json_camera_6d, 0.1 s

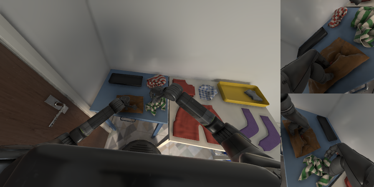R 102 37 675, 0 57 82, -50 -71 50, 29, tips 15 25 124, 23 69 125, 6 69 125, -10 40 66, -21 39 60. L -103 99 759, 0 57 82, -17 81 -56, 14, tips 15 -20 125, 21 -50 126, 4 -49 127, -12 -58 121, -27 -49 109. Base. Head 5 55. Camera 1477, 0 -58 -82
{"right": {"position": [0.102, 0.037, 0.675], "rotation": [-0.867, 0.410, -0.284, -0.499, -0.708, 0.500], "gripper": 0.029, "thumb": [0.015, 0.025, 0.124], "index": [0.023, 0.069, 0.125], "middle": [0.006, 0.069, 0.125], "ring": [-0.010, 0.040, 0.066], "little": [-0.021, 0.039, 0.060]}, "left": {"position": [-0.103, 0.099, 0.759], "rotation": [0.985, 0.142, -0.097, -0.173, 0.810, -0.560], "gripper": 0.014, "thumb": [0.015, -0.020, 0.125], "index": [0.021, -0.050, 0.126], "middle": [0.004, -0.049, 0.127], "ring": [-0.012, -0.058, 0.121], "little": [-0.027, -0.049, 0.109]}, "base": [0.000, 0.000, 0.000], "head": [0.087, 0.958]}

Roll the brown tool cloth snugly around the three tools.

{"right": {"position": [0.102, 0.037, 0.675], "rotation": [-0.867, 0.410, -0.284, -0.499, -0.708, 0.500], "gripper": 0.029, "thumb": [0.015, 0.025, 0.124], "index": [0.023, 0.068, 0.125], "middle": [0.006, 0.069, 0.125], "ring": [-0.010, 0.040, 0.065], "little": [-0.021, 0.039, 0.060]}, "left": {"position": [-0.103, 0.097, 0.758], "rotation": [0.985, 0.142, -0.097, -0.172, 0.810, -0.560], "gripper": 0.000, "thumb": [0.015, -0.033, 0.123], "index": [0.021, -0.042, 0.123], "middle": [0.005, -0.044, 0.124], "ring": [-0.013, -0.058, 0.121], "little": [-0.027, -0.049, 0.109]}, "base": [0.000, 0.000, 0.000], "head": [0.087, 0.957]}
